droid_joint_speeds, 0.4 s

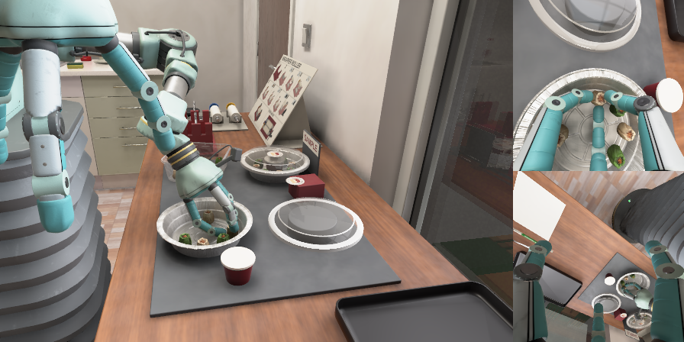R joints 123 79 -85 134 -116 145 94, 270 -361 314, 0 0 -100, 0 100 0, 142, tips 0 -82 147, 71 41 147, -71 41 147. L joints 85 13 -114 117 -165 75 36, 456 -63 33, 45 -33 -83, 28 -83 49, 19, tips 0 19 146, 15 -9 146, -14 -8 146. Torso joints 404. Base. Camera 331 -656 425, 27 87 -41, 96 -29 2

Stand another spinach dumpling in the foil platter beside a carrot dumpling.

[0.00, 0.00, 0.00, 0.00, 0.00, 0.00, 0.00, 0.00, 0.000, 0.000, 0.000, 0.000, 0.000, 0.000, 0.000, 0.000, 0.000, 0.04, 0.01, 0.02, 0.05, 0.03, 0.02, 0.00, 0.82, 0.000, 0.000, 0.000, 0.003, 0.000, 0.000, 0.000, 0.000, 0.000, 0.000, 0.000, 0.000, 0.000]
